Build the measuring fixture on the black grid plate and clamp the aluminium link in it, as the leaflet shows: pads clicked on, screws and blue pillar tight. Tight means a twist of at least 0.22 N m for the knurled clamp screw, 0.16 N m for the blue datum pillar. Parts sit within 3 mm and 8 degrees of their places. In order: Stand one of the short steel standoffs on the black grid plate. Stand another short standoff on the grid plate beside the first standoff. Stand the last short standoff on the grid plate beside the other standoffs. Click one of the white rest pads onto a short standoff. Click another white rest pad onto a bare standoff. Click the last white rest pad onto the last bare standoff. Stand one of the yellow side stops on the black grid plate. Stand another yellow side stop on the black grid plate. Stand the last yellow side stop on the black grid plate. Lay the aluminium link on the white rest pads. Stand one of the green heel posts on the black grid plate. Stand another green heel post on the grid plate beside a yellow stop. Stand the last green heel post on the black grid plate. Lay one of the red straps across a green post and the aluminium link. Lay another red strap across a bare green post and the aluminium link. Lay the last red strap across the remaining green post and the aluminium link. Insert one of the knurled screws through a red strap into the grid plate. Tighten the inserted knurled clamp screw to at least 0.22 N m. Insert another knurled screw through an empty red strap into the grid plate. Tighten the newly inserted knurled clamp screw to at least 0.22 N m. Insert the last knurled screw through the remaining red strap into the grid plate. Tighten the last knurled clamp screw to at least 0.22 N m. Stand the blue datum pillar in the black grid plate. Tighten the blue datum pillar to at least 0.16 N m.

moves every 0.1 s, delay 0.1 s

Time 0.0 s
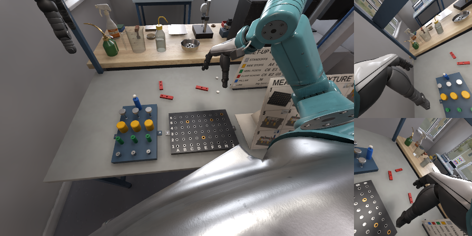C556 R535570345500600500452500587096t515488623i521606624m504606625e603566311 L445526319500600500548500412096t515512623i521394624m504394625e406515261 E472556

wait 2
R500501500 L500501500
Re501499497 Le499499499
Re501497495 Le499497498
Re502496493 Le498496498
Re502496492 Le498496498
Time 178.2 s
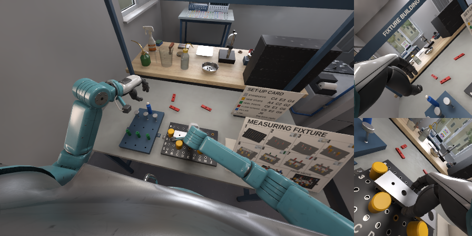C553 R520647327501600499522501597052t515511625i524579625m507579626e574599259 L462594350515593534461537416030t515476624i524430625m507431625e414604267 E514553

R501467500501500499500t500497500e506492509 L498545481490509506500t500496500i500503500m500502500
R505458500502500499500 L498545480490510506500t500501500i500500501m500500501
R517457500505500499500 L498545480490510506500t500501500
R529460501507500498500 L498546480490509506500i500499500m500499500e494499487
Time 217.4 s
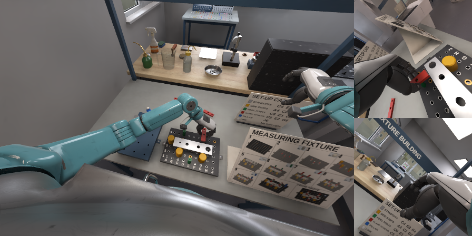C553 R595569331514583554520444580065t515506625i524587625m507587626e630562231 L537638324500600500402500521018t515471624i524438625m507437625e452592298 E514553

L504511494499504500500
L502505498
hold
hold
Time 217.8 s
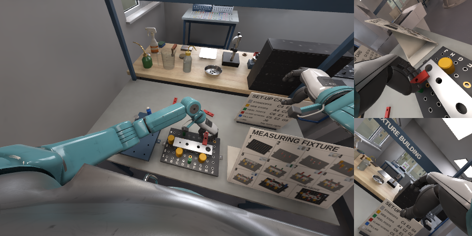C553 R595569331514583554520444580065t515506625i524587625m507587626e630562231 L538641323500600500403500525018t515471624i524438625m507437625e454593297 E514553

hold
L500501500501498498500
L500502499501497497500
L500502499
L500503500
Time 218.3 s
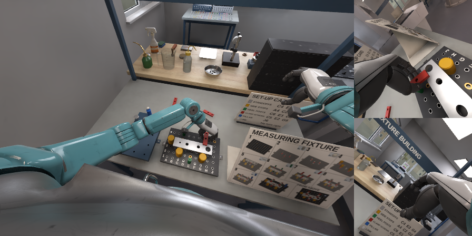C553 R595569331514583554520444580065t515506625i524587625m507587626e630562231 L539641322502600500402502522018t515471624i524438625m507437625e453594296 E514553

L500504501
L500505500
L500505500
L500504500t501493499m499504498
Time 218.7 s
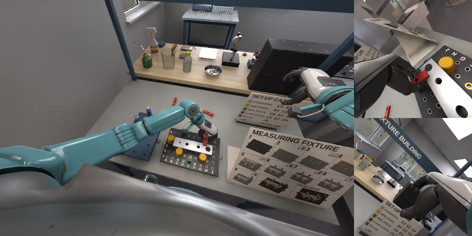C553 R595569331514583554520444580065t515506625i524587625m507587626e630562231 L539643323502600500402502522018t515471624i524438625m507437625e453594296 E514553

L500503500
hold
hold
hold
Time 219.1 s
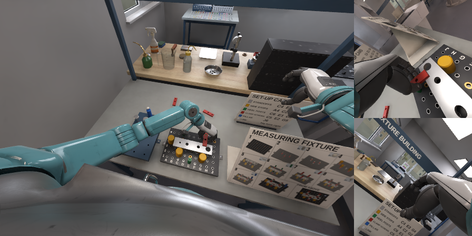C553 R595569331514583554520444580065t515506625i524587625m507587626e630562231 L539644323502600500402502522018t515471624i524438625m506438625e453594296 E514553

Lt500496499i500502499m500502499
Lt500500499i500500501m501500500
Lt500501500i500499500m500499500
Lt500502500i500498500m500498500
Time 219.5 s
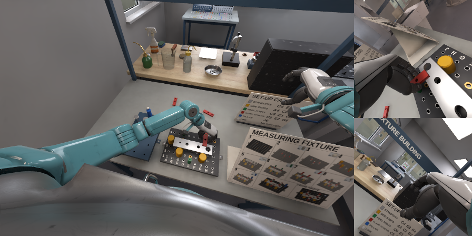C553 R595569331514583554520444580065t515506625i524587625m507587626e630562231 L539644323502600500402502522020t515472624i524437626m507437625e453594296 E514553

Lt500502500i500498499m499498500
Lt500503500i500497500m500497500
Lt500505500i500493500m500494500
Lt500504500m500494500
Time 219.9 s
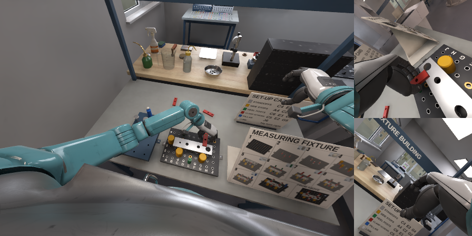C553 R595569331514583554520444580065t515506625i524587625m507587626e630562231 L539644323502600500402502522028t515476624i524433625m506433625e453594296 E514553

Lt500502500m500496500
hold
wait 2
L499494501
L498484502500499500500
